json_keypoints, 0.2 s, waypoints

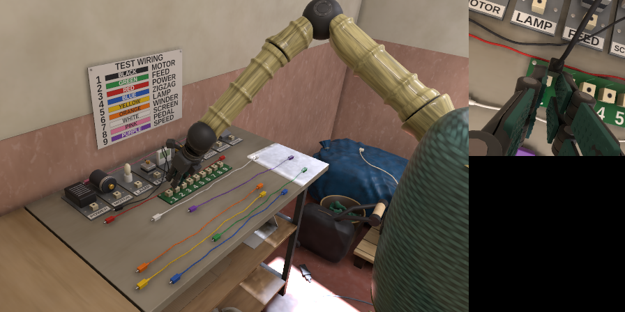R 837 -92 88, 49 -9 -87, -20 -98 0, 12. Base. Camera 239 750 773, 36 -79 -50, -89 -46 7
{"arm": {"points": [778.1, -81.2, 192.2, 839.7, -76.8, 88.1, 833.5, -108.1, 88.0]}, "base": [0.0, 0.0, 0.000]}

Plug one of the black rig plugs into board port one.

{"arm": {"points": [779.2, -80.7, 169.7, 839.7, -82.5, 65.7, 835.8, -102.2, 65.7]}, "base": [-0.2, 0.0, 0.000]}
